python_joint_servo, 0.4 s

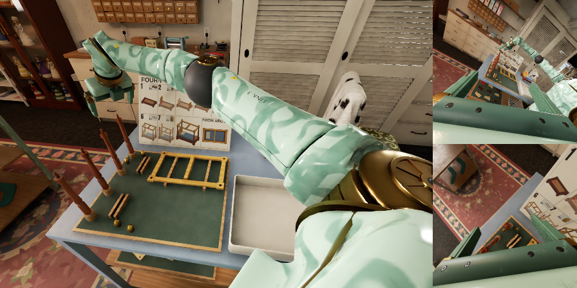R joints 104 18 -93 37 -118 78 -1, 757 -241 251, 49 0 -87, 0 -100 0, 108. L joints -3 52 55 111 -81 104 -55, 353 405 368, 49 -86 -14, -78 -51 36, 110. Torso joints 320. Base. Head -48 40. Camera 130 -63 545, 51 -57 -64, -74 -67 0
right.servo_j([1.811, 0.311, -1.617, 0.646, -2.058, 1.362, -0.018])
right.gripper.move(0.108)
left.servo_j([-0.058, 0.900, 0.968, 1.942, -1.406, 1.812, -0.955])
left.gripper.move(0.110)
torso.move(0.320)
base.move(0.000, 0.000, 0.000)
head.move(-0.838, 0.697)

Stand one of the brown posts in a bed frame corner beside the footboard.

right.servo_j([1.741, 0.304, -1.614, 0.631, -2.062, 1.292, 0.004])
right.gripper.move(0.046)
